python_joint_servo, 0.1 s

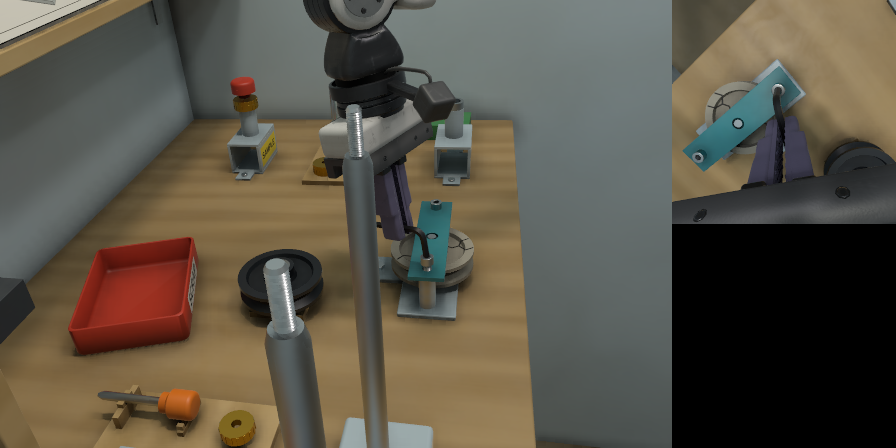R joints 26 99 -97 87 109 -88 62, 742 170 92, -19 1 -98, 5 100 0, 5. Torso joints 615. Base. Camera 458 613 421, 54 -66 -52, -80 -59 -8
arm.servo_j([0.455, 1.731, -1.699, 1.523, 1.908, -1.541, 1.082])
arm.gripper.move(0.005)
torso.move(0.615)
base.move(0.000, 0.000, 0.000)

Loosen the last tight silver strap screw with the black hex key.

arm.servo_j([0.499, 1.768, -1.692, 1.648, 1.824, -1.466, 1.163])
arm.gripper.move(0.000)
